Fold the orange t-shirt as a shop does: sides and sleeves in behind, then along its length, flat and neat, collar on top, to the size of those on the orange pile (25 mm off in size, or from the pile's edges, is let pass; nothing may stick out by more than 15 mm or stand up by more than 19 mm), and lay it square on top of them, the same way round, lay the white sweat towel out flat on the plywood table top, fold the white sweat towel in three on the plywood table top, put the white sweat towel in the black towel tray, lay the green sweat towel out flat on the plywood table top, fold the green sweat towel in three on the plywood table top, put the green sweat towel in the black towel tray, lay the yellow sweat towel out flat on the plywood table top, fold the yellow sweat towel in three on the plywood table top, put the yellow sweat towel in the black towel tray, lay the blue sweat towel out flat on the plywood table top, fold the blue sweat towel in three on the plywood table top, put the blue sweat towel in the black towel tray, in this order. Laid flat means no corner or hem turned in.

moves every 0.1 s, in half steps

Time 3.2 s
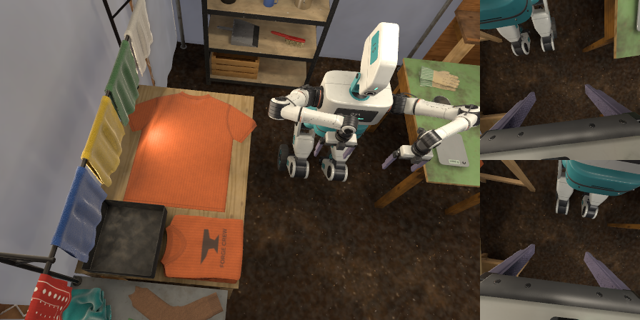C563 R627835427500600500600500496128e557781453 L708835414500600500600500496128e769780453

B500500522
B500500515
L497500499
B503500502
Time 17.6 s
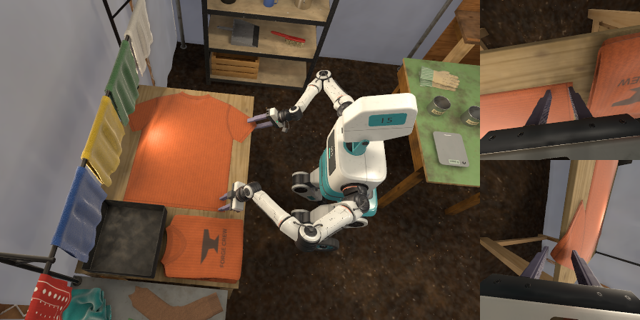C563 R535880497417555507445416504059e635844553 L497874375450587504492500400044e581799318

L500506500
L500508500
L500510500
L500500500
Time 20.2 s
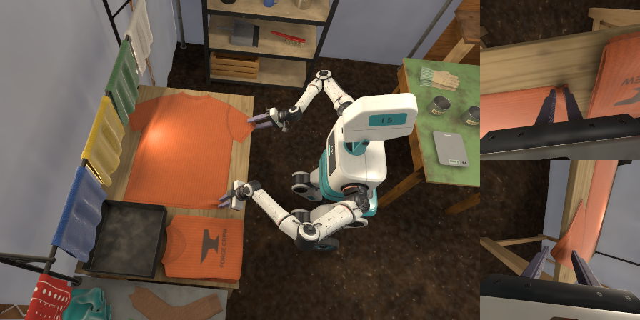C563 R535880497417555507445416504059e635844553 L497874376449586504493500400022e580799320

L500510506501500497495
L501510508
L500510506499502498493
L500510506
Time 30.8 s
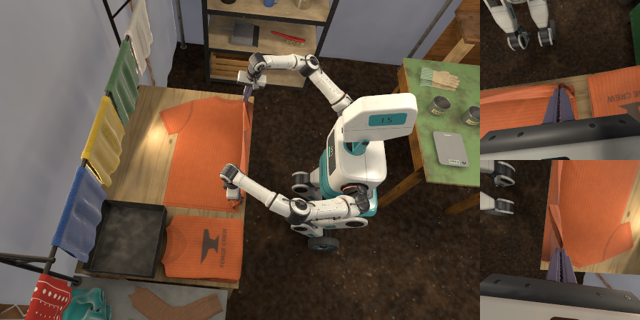C563 R522826498487599500401487507002e596788524 L518856378520598499492500400003e571795343

R481502501
R494500500
R500498500501500502500
hold
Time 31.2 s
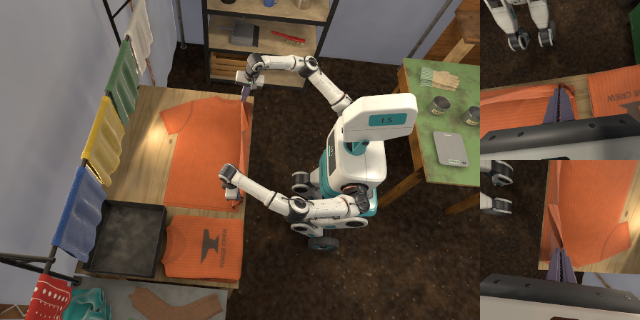C563 R521826498486599501401486507002e595788522 L518856378521598498492500400003e570795344

hold
hold
hold
R503500501
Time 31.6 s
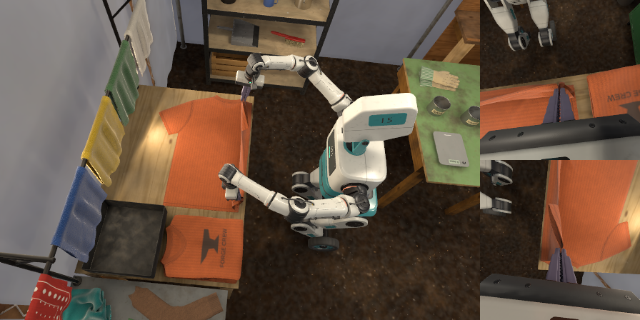C563 R521826498486599501401486507002e595788522 L518856378521598498492500400003e570795344

R504500500 L503500501 B501500500
R504500500 L506500500 B503500500
R506500500 L508500499 B504500500
R508500499 L508500499 B504500500
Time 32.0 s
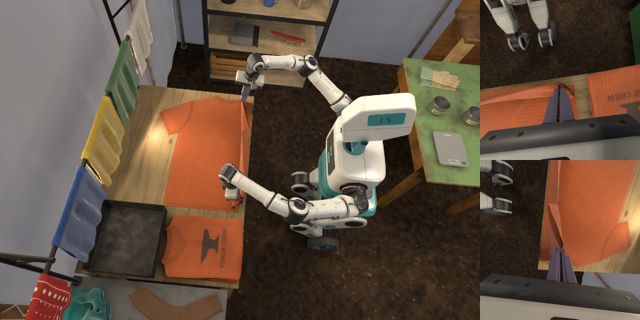C563 R521826498486599501401486507002e595788523 L518856378521598498492500400003e570795343

R512500497 L511500500 B505500500
R514500498 L513500499 B506500500
R514500498499500498500 L514500498 B507500500
R516500498 L516500498 B508500500
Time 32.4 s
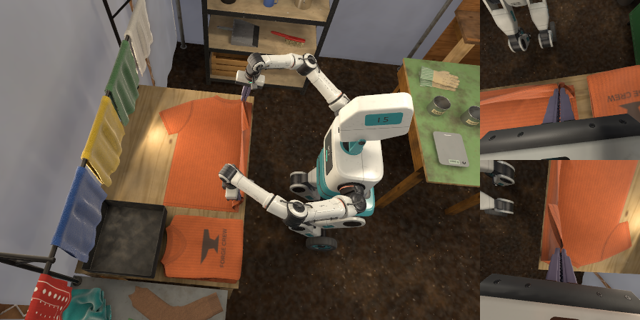C563 R521826498486599501401486507002e594788525 L518856378521598498492500400003e569794340

R518500497 L519498499 B509500500
R519500499 L519500499 B510500500
R522500500 L521500498 B510500500
R523500497e516494513 L523500497 B511500500
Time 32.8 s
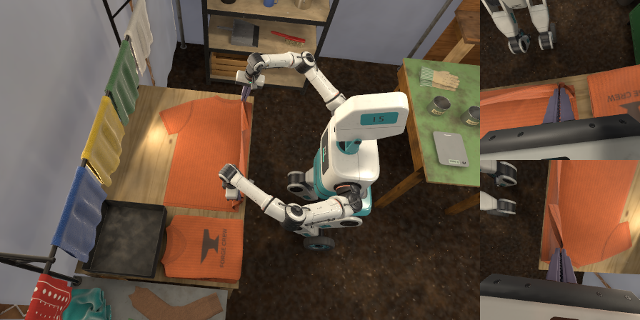C563 R521826498486599501401486507002e592789529 L518856378521598498492500400003e566793336

R525500497 L525500498e511492480 B512500500
R527500498 L527500498e513488480 B513500500
R527500498 L527500498 B513500501
R529498497 L529500497 B514500501
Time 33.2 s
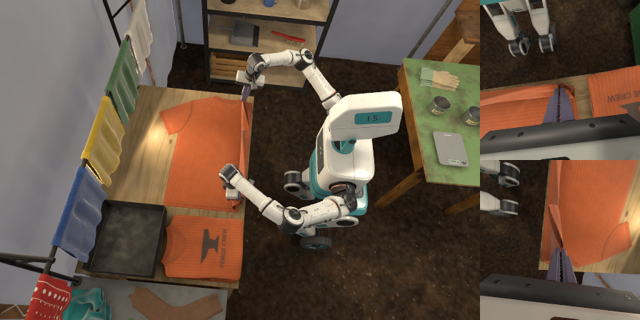C563 R521826498486599501401486507002e590788533 L519856378521598498492500400003e564791332

R529500497 L529500497 B514500500
R530500499 L529500497 B515500500
R532500498 L532500498 B515500500
R533500497 L533500497 B516500500
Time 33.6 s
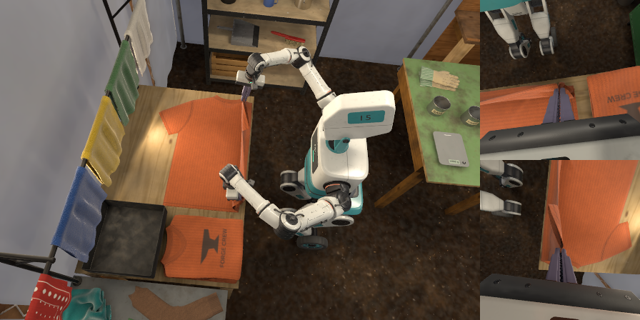C563 R521826498486599501401486507002e588789537 L519856378520598498492500400003e560791328

R535500497 L533498497 B516500500
R533500497 L533498495 B517500500
R535500497 L535500497 B517500500
R535500497 L535500497e517492482 B517500500
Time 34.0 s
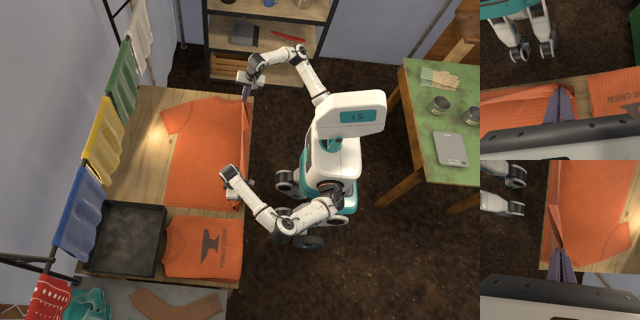C563 R522826498486599501401486507002e584789541 L519856378520598498492500400003e556790323

R535500497 L535500497 B517500500
R535500497 L535500497 B517500500
R535500497 L535500497 B517500500
R535500497 L535500497 B517500501
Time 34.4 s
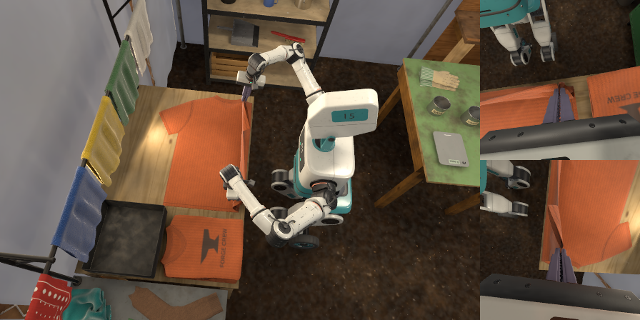C563 R522826498486599501401486507002e581790545 L519856377521598499492500400003e552789320

R535500497 L535500497 B517500501
R535500497 L535500497 B517500500
R535500497e519498510 L533500497 B517500500
R533500497e521496509 L533500497 B517500500
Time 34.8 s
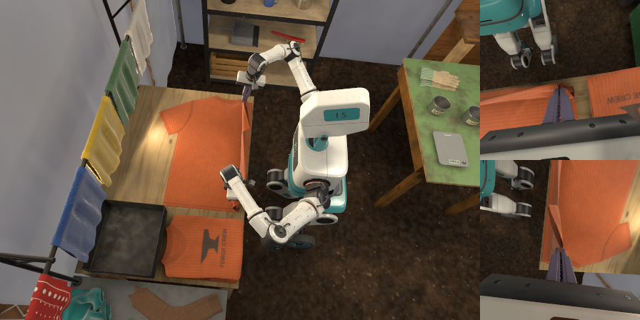C563 R522826498486599501401486507002e577791548 L519856377521598498492500400003e548790316

R533500497 L533500497 B517500500
R533500497 L533498497 B516500500
R533500497 L532498498e514494488 B515500500
R532500498 L532500498 B515500500
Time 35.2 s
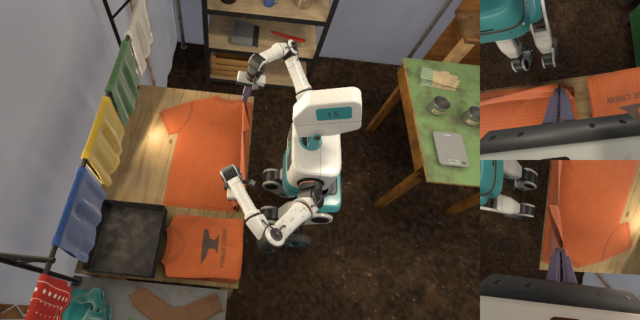C563 R522826498486599501401486507002e574791551 L520856377521598499493500400003e545789314

R529500497 L532500498 B515500500
R527500498 L529500497 B515500500
R527498498 L526500496 B514500500
R527500498 L527500498 B513500500
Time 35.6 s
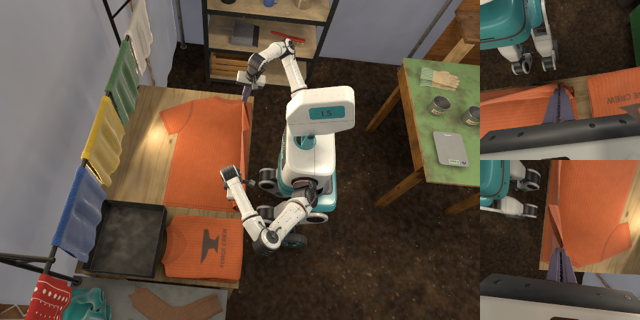C563 R522826498486599501401486507002e570792553 L519856377521598499493500400003e541790312

R527500498 L525500498 B512500501
R525500498 L523500497 B511500501
R523500497 L523500497 B511500500
R521500498 L521500498 B510500500
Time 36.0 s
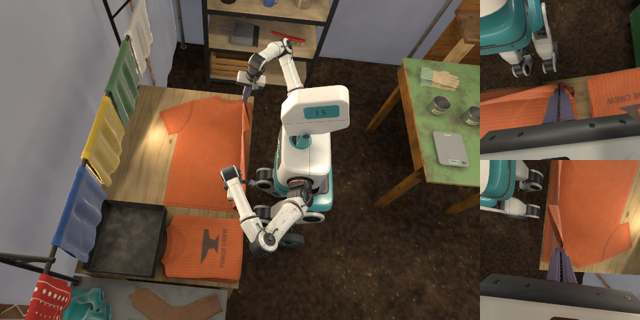C563 R522826498486599501401486507002e567793554 L520856377521598499493500400003e538790310

R518500497 L519500499 B509500500
R516500498 L519500499e511494496 B509500500
R514500498 L516500498 B508500500
R513500499 L513500499 B507500500
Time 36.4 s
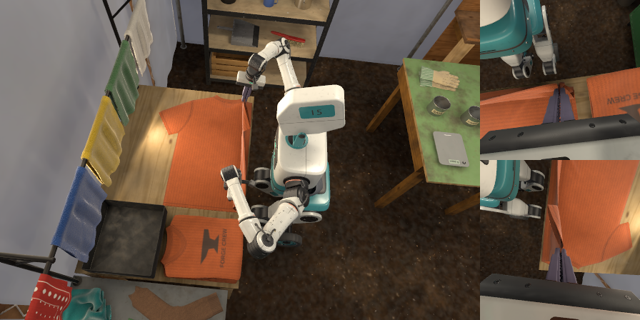C563 R522826498486599501401486507002e565793555 L520856377521598499493500400003e536790309

R513498499 L513500499 B506500500
R511500500 L511498500 B505500500
R508500499 L506500500 B504500500
R506500500 L506500500
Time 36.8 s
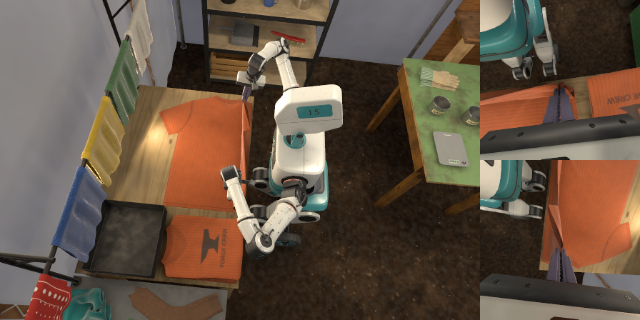C563 R522826498486599501401486507002e564793556 L520856377521598499493500400003e535790309

R504500500 B502500500
hold
L500500500
hold
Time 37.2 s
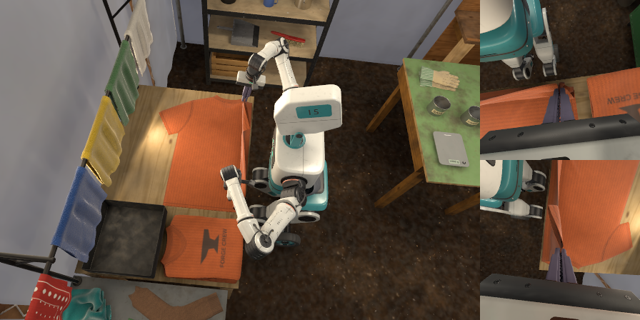C563 R522826498486599501401486507002e564793556 L520856377521598499493500400003e534790309

hold
hold
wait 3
R487504501500500496500 L496502500500500496500
R475508502499500492500 L494506500500500494500
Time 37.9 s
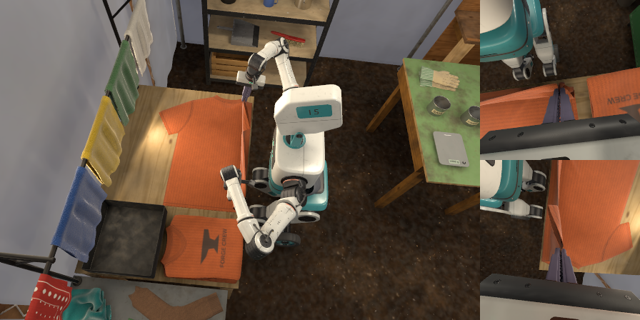C563 R521826498487599501401487507002e563793556 L520856377522598499493500400003e534790309

R467512503499500492500 L492508501499500492500
R467514505499500492500 L489508500498500490500
R465516503500500489500 L489508500499500487500
R460518503499500487500 L489508500499500487500
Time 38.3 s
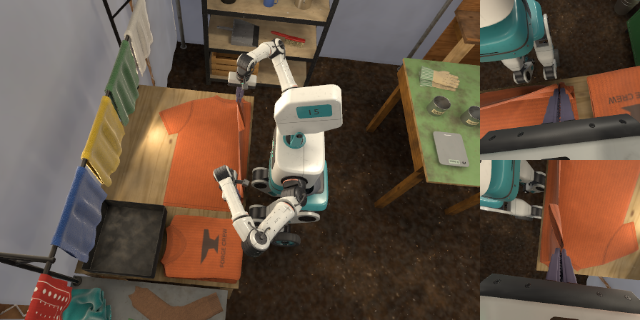C563 R514829498495600500400495507002e557794554 L518858377530595498493500400003e530791311

R458520504499500487500e474490484 L487510501499500487500
R459524506499500487500e478486483 L487510501499500487500
R458526504499500487500e473490481 L487510501498500486500
R458528504500500485500e468492479 L487512501498500486500
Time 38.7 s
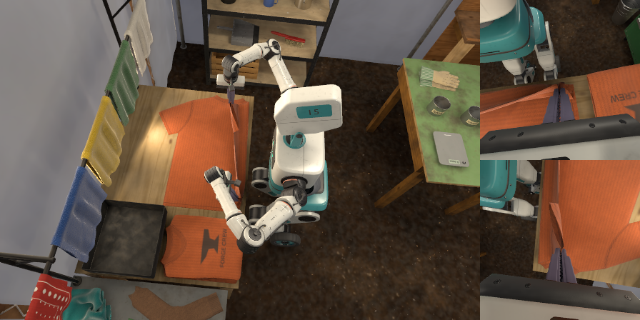C563 R505834499506600499400506507002e551792550 L515860377539592497493500400003e526792315

R458530504500500485500e469488476 L487514501498500486500
R458532504498500486500e467496477 L487512501500500485500
R460536503498500486500 L487512499500500483500
R463540504500500485500 L487514499498500484500
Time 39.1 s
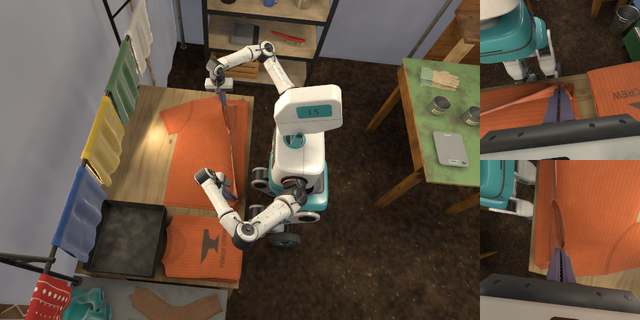C563 R496842500518598498402518507002e543791544 L512863378550586496493500400003e520795319

R465544503500500483500e458510472 L487514501498500484500
R465544503498500484500e461502468 L488514503500500485500
R467546505498500486500e464506469 L489514500500500485500
R472546505499500487500e462514470 L489514500498500486500
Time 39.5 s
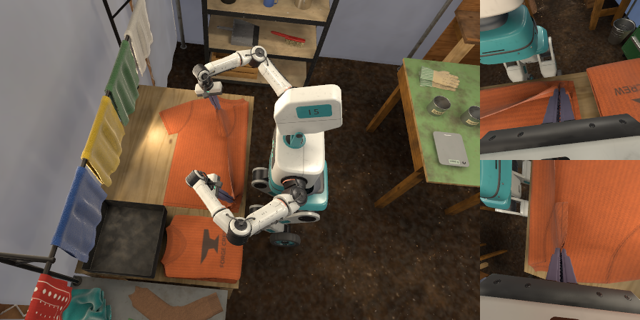C563 R488851501530595497405531507002e534793538 L509866378561579496493500400003e515798323

R475546503500500485500 L489512500498500486500
R479542502500500485500 L491512499498500486500
R481540501498500486500 L494512500498500486500
R484540502498500486500 L494510500499500487500
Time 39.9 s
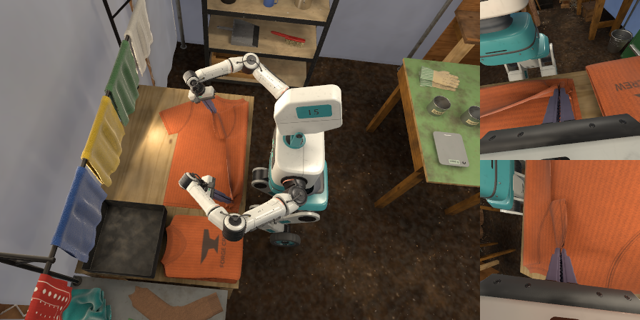C563 R483861501541591497409541506002e526798531 L507869378569572495493500400003e511802328

R486538502498500486500 L494510500499500487500
R489534500499500487500 L494510500498500490500
R492530501500500489500 L496508500499500492500
R493526503500500489500 L496506501499500492500e493504514
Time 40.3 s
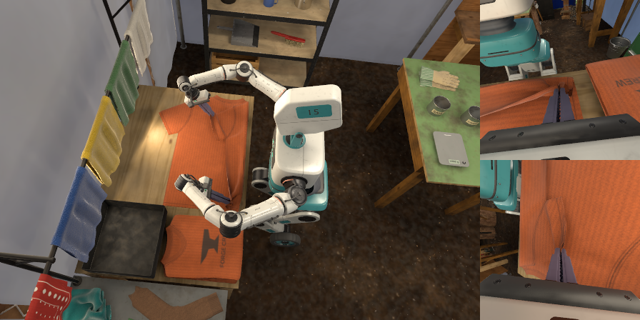C563 R481868502550586496414551506002e519805524 L506871378575566494493500400003e508805332

R494516500
hold
hold
hold
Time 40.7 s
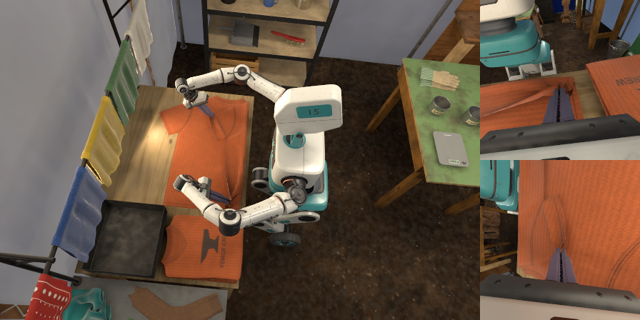C563 R480870502553585496415553506002e518807522 L506871378576564494492500400003e507806333

hold
hold
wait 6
R511508500501500497500 L499504496
R520512501501500497510 L500506494502498499510
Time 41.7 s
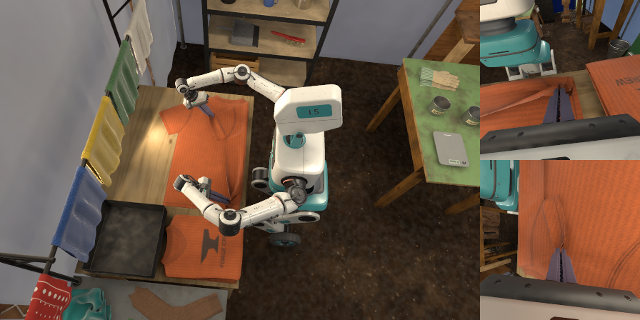C563 R481871502553585496416553506002e518807522 L506871378576564494492500400003e507806333

R516510502499500498506 L499506492502498499506
R507504501499500498522 L498504490500500500528
R494500500 L495502487499500503500
R481496501501500502535 L491498484500500504531
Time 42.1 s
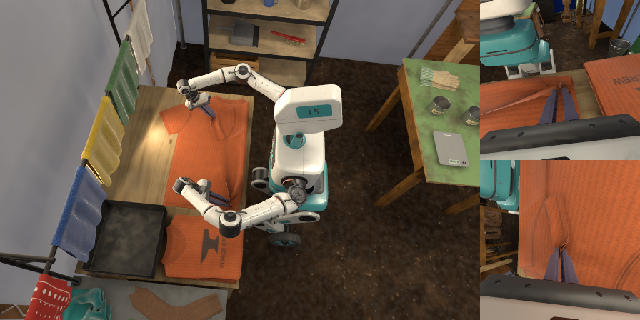C563 R483872502554584496416554506007e518807524 L505872375576565495493500400017e508806331

R472492500501500508500 L483492485501500508500
R467486503502500514524 L478488489502500514500
R467482503501500519500 L476482495501500519500
R468478502501498523500 L480480497502500521500
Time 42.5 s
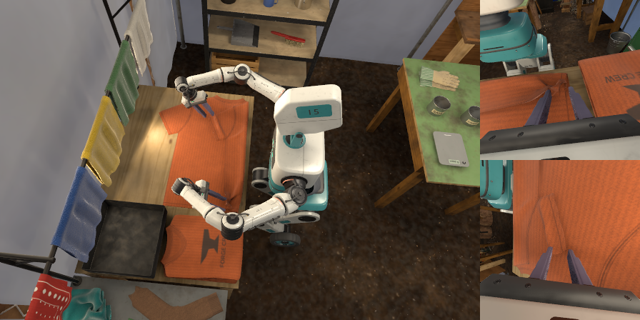C563 R476869502546589497411546507039e518805522 L501870373569572496493500400044e510803329

R473474502501500523500 L480478499502500521500
R477472503503500523504 L480476499502500521500
R481474501502500521500 L480474499501500519500
R483472500501500519500 L483476500500500517500e516474491
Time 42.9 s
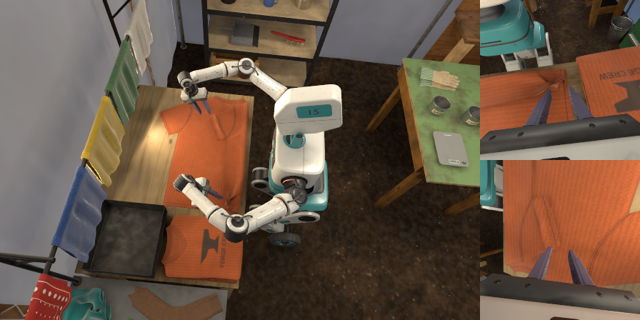C563 R471864503530595498405530507043e522800526 L497864373558582497493501400044e514799326

R487474501500500517500 L486478502500500515500e513476495
R492476501501500513500 L487480501501500513500e512484493
R496486500500500506500 L494488500e507488497
R498496501 L497496499501500502500e504496499
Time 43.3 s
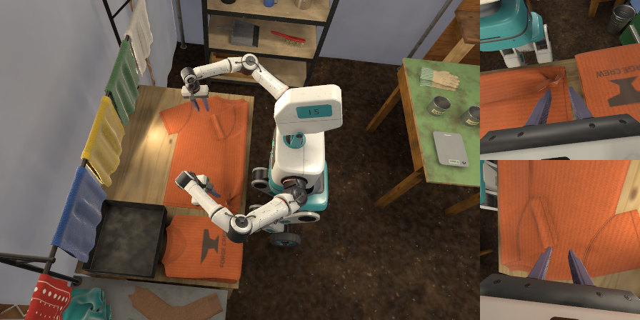C563 R469859503521598499402521507043e525797529 L494860373550587497493500400044e516794325

hold
R500500500 L500500500
hold
L503500501497494503500
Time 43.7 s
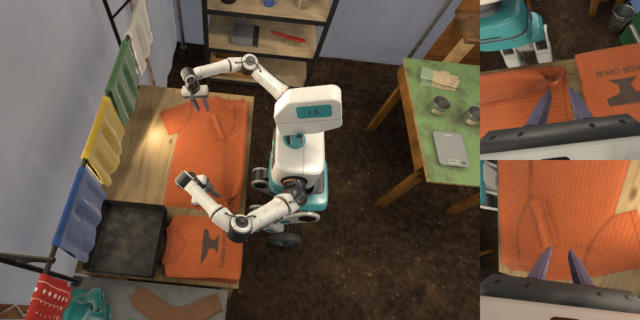C563 R469859503521598499403521507043e525797529 L494860373550587497493500400044e516795325

L504498500496486506500
L506496498494482507500
L506498498492480507500
L506498500493480509500
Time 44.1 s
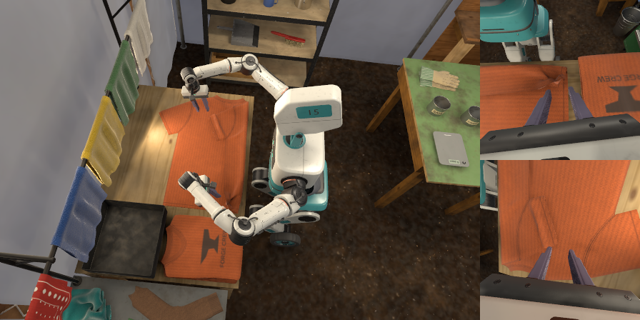C563 R469859503521598499403521507043e525797529 L495860373546589499506496400044e519793322

L506498500493478509503
L506498500493476509500
L508498499491474510500
L509496501490472513500
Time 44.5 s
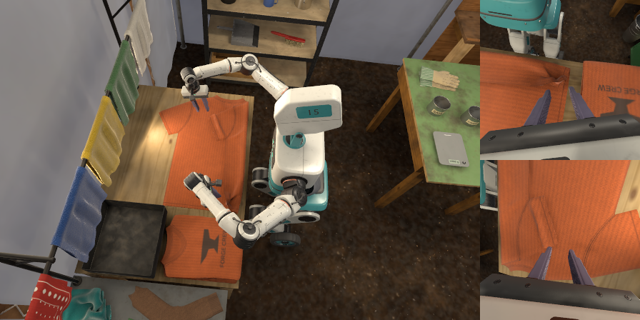C563 R469859503521598499403521507043e525797529 L497859373539592501524491403047e523792318

L509498501490472513500e524484484
L508500499492472512500e523484487
L510500498490470513500
L510498498490468513500
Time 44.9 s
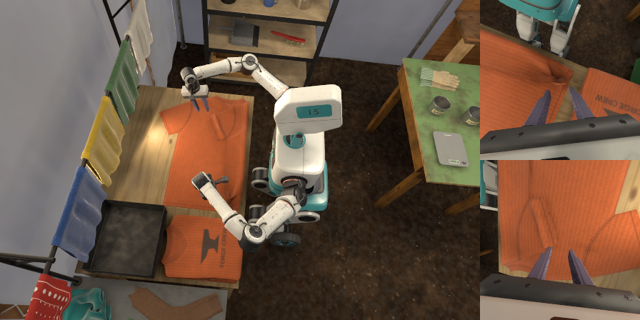C563 R469859503521598499403521507043e525797529 L499859372529596502546488412047e528789314

L510498498490468513503
L510500498490470513500
L511500500489470511500
L509500501491466510500
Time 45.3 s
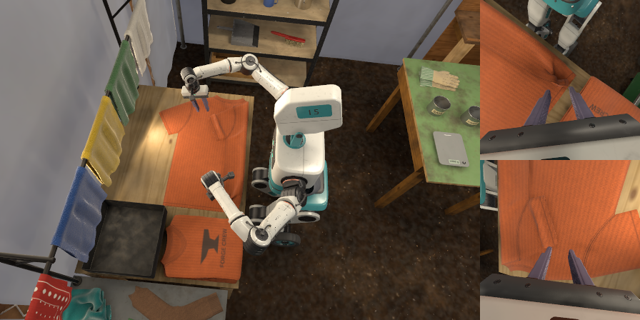C563 R469859503521598499403521507043e525797529 L501859372520598500566486426050e532787312

L510502498493466509500
L510502498497466510500
L510504498497466510500
L510506498497468508500e513512484
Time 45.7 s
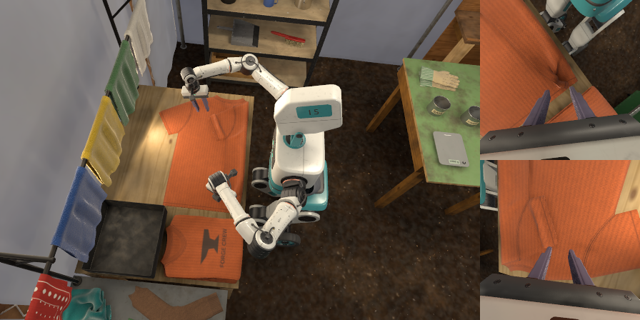C563 R469859503521598499403521507043e525797529 L503860372512599500584490447050e536787309

L510508498499470507500
L508510499499470507500
L508510499499470507500
L508508499498472505500
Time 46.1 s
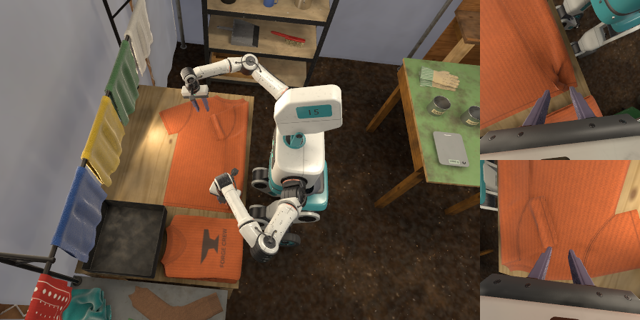C563 R469859503521598499403521507043e525797529 L505862372506600501594494467050e539789306

L508508499498476505500
L506510500498478505500
L508510499498478505500e501516491
L506508498500480504500
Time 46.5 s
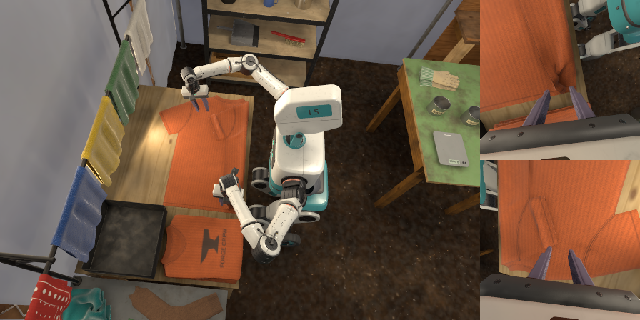C563 R469859503521598499403521507043e525797529 L507863371502600500599498485050e540791305

L506506498500484504500
L502504499499490503500
hold
L500500500
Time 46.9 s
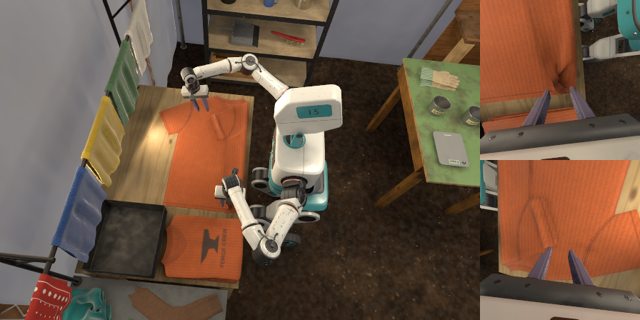C563 R469859503521598499403521507043e525797529 L507864371500600500600500493050e540792304

hold
L500502500
L500514500
L501526497
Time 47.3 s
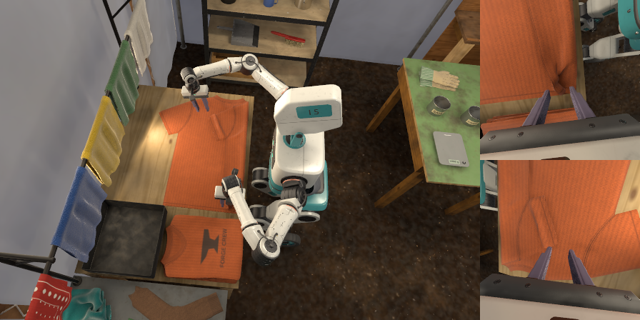C563 R469859503521598499403521507043e525797529 L508866371500600500600500493050e540792304

L500528496
L499526498
L499524498
L499520498500500500497
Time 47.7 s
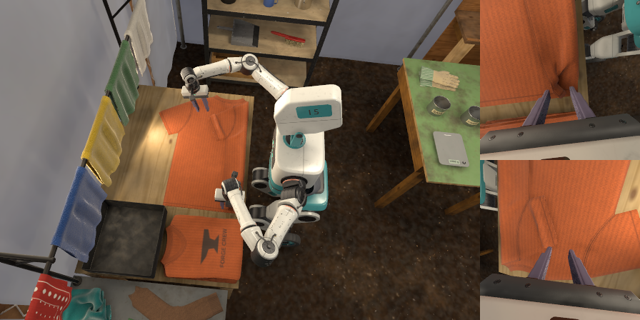C563 R469859503521598499403521507043e525797529 L507872370501600500600499493050e539794303

L499512498
L500506500
hold
hold
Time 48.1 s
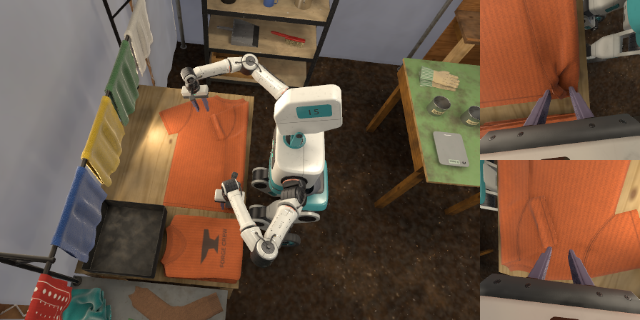C563 R469859503521598499403521507043e525797529 L507873370500600500600500493047e539795303

L500500500500500500492
hold
L500500500500500500492
hold
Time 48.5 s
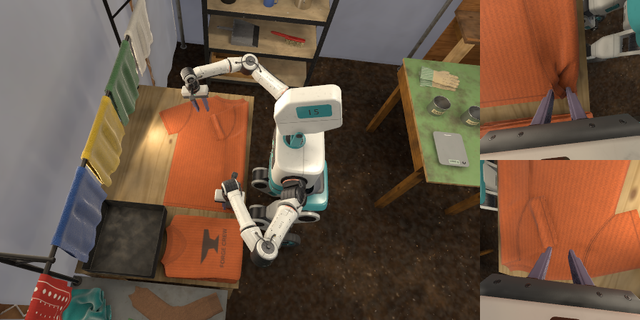C563 R469859503521598499403521507043e525797529 L507873370500600500600500493031e539795303

hold
hold
L500500500500500500491
hold
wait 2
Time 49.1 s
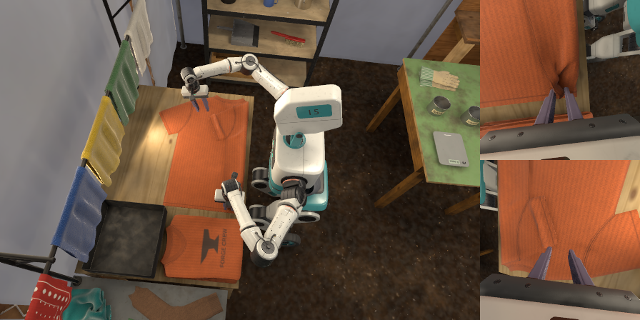C563 R469859503521598499403521507043e525797529 L507873370500600500600500493022e539795303

L500500500500500500493
hold
hold
hold
L500500500500500500493
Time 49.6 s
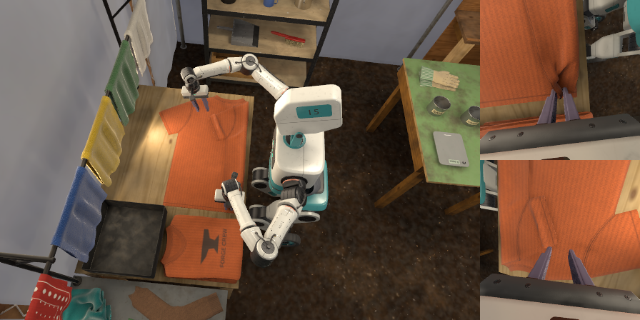C563 R469859503521598499403521507043e525797529 L507873370500600500600500493007e539795303

hold
hold
hold
L500500500500500500495
hold
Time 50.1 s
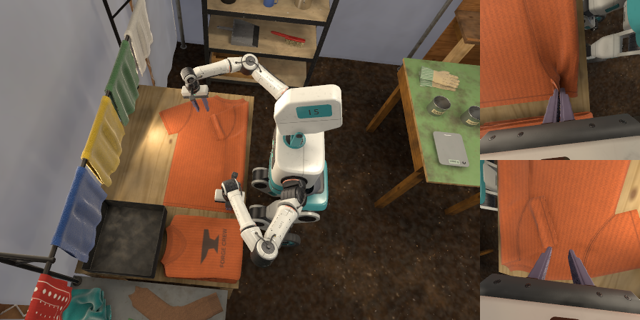C563 R469859503521598499403521507043e525797529 L507873370500600500600500493003e539795303

hold
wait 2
L499488498500500494500
L497476497499500487500
L495470498500500483500
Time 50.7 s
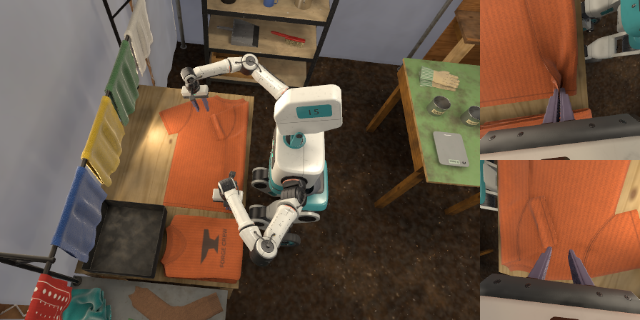C563 R469859503521598499403521507043e525797529 L507870370507600500600493493003e538794304

L495470498498500479500
L495474498498500475500
L492480497498500475500
L488490498498500473500
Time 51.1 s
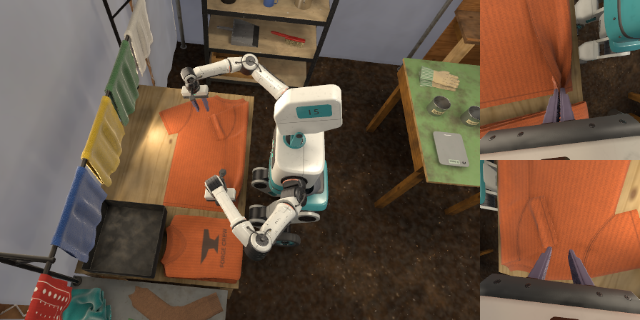C563 R469859503521598499403521507043e525797529 L505865369525597499597475493003e533792309

L487500499497500471500
L482508499496500469500
L480512499497500471500
L482514499497500471500
